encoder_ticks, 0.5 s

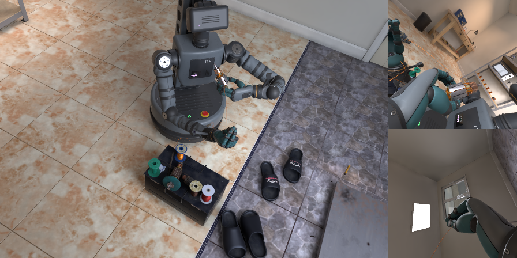R joints 28 -1 -29 84 38 29 118, 543 -8 569, 11 33 94, 99 -13 -7, 0, tips 16 44 125, 25 50 126, 7 47 126, -10 43 56, -22 42 51. L joints 63 47 -41 105 148 -72 40, 298 33 600, -85 -53 -3, -53 84 12, 35, tips 15 -22 124, 23 -73 125, 6 -70 125, -10 -43 56, -22 -42 51. Torso joints 114. Camera 1254 -508 1595, -57 26 -78, 29 95 11
2371,2036,1713,3005,2475,2377,3390,0,16,44,125,25,50,126,7,47,126,-10,43,56,-22,42,51,2762,2578,1581,3243,3734,1232,2503,35,15,-22,124,23,-73,125,6,-70,125,-10,-43,56,-22,-42,51,114

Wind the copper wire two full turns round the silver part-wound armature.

2344,1983,1746,3004,2551,2396,3251,0,16,57,121,22,42,122,6,42,123,-10,42,56,-22,41,51,2705,2594,1678,3236,3720,1278,2552,20,19,-53,114,21,-54,121,6,-55,118,-11,-43,56,-21,-41,52,115
